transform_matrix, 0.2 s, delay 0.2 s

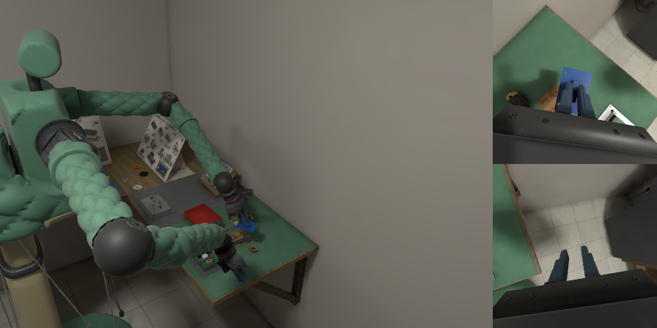R 470 -651 175, 32 -33 -89, -7 -94 32, 25. L 694 -375 148, 31 -38 -87, -87 -49 -9, 11. Base. Camera -128 -1397 1177, 54 68 -49, 80 -60 4
right matrix: 0.945 -0.069 0.318 0.470 0.042 -0.943 -0.330 -0.651 0.323 0.325 -0.889 0.175; gripper: 0.025
left matrix: 0.388 -0.869 0.308 0.694 -0.785 -0.487 -0.383 -0.375 0.483 -0.093 -0.871 0.148; gripper: 0.011
base: 0.000 0.000 0.000

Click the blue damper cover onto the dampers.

right matrix: 0.945 -0.070 0.318 0.470 0.042 -0.943 -0.330 -0.651 0.323 0.325 -0.889 0.175; gripper: 0.024
left matrix: 0.178 -0.965 0.193 0.600 -0.874 -0.245 -0.419 -0.333 0.452 -0.094 -0.887 0.141; gripper: 0.000
